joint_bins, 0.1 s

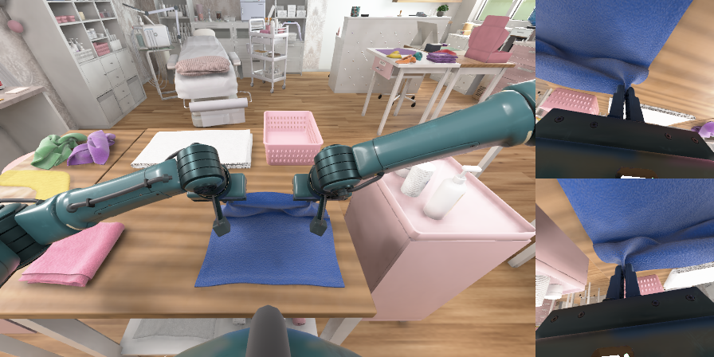R joints 114 28 -125 117 -118 60 -82, 490 -109 900, 54 -1 -84, 0 100 -1, 5. L joints 65 34 -70 118 43 -95 74, 486 99 902, 53 -2 -85, -1 100 -3, 5. Torso joints 340. Base. Head 0 40. Camera 114 0 1278, 77 0 -64, 0 -100 0

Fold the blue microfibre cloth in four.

125 128 125 142 103 139 149 0 123 131 121 142 108 127 137 11 128 128 128 128 128 128
